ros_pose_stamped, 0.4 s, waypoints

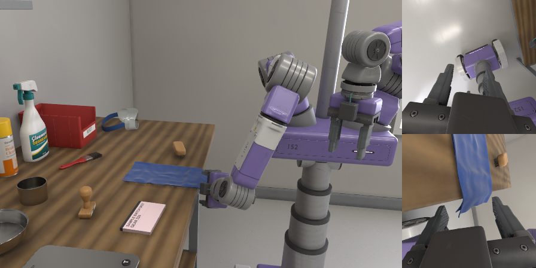R 250 -375 894, -82 -41 -40, -44 0 90, 77. L 420 -42 1113, 0 0 -100, -58 -82 0, 51. Camera 1186 -284 1404, -93 -11 -34, -13 99 3
right_pose: {position: {x: 0.2497, y: -0.3746, z: 0.8941}, orientation: {x: 0.666, y: -0.509, z: -0.237, w: 0.492}}
right_gripper: {position: 0.0765}
left_pose: {position: {x: 0.4198, y: -0.0421, z: 1.1128}, orientation: {x: -0.953, y: 0.303, z: -0.001, w: 0.001}}
left_gripper: {position: 0.0512}

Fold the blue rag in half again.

right_pose: {position: {x: 0.2348, y: -0.3812, z: 0.8944}, orientation: {x: 0.665, y: -0.512, z: -0.235, w: 0.490}}
left_pose: {position: {x: 0.4192, y: -0.0427, z: 1.1129}, orientation: {x: -0.953, y: 0.304, z: 0.000, w: 0.001}}
